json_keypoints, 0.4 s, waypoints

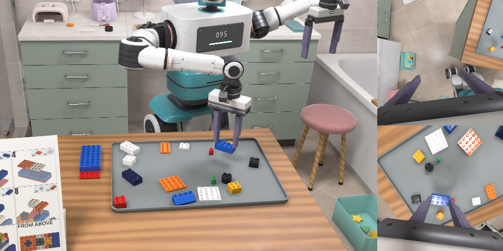R 457 -158 80, 1 0 -100, -85 -53 -1, 57. L 364 289 297, 0 0 -100, 0 -100 0, 128. Base. Camera 1511 -936 838, -75 45 -48, 49 87 5
{"right": {"points": [455.9, -158.6, 200.2, 489.3, -138.1, 80.5, 424.2, -178.4, 79.9]}, "left": {"points": [363.9, 288.7, 416.9, 364.0, 214.5, 297.0, 363.9, 362.5, 296.8]}, "base": [0.0, 0.0, 0.000]}

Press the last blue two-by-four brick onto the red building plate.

{"right": {"points": [416.6, -316.3, 203.9, 440.1, -292.1, 84.1, 393.8, -339.9, 83.8]}, "left": {"points": [363.8, 288.5, 417.1, 363.9, 214.4, 297.1, 363.9, 362.4, 297.0]}}
